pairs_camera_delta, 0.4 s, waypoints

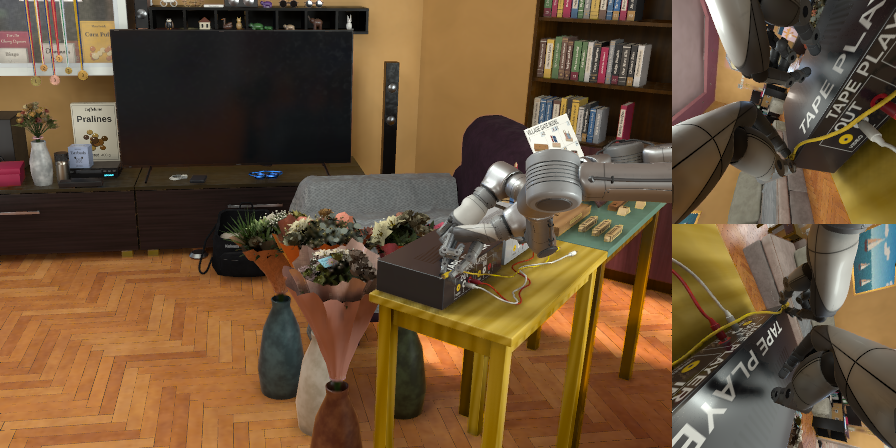R 288 60 1905, -49 67 56, -53 27 -80, 7, tips 16 34 134, 17 67 135, 7 47 81, -11 43 71. L 274 113 1767, -51 86 -6, 77 42 -47, 0, tips 16 -39 135, 17 -61 136, 7 -48 73, -11 -44 65. Base. Camera 795, 1 -94 -33

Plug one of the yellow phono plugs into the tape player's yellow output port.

R: position x=+0 y=+0 z=+0 grip=-1 thumb thumb_x=+0 thumb_y=+0 thumb_z=+0 index index_x=+0 index_y=+1 index_z=+0 middle middle_x=+0 middle_y=+0 middle_z=-1 ring ring_x=+0 ring_y=+0 ring_z=+0 | L: position x=+0 y=+10 z=+4 rotation rx=+0.0 ry=+0.0 rz=+0.1 thumb thumb_x=+1 thumb_y=-8 thumb_z=-2 index index_x=+2 index_y=+9 index_z=-3 middle middle_x=+0 middle_y=+0 middle_z=-1 ring ring_x=+0 ring_y=+0 ring_z=+0 | base forward=+0 left=+0 turn_left=+0.0
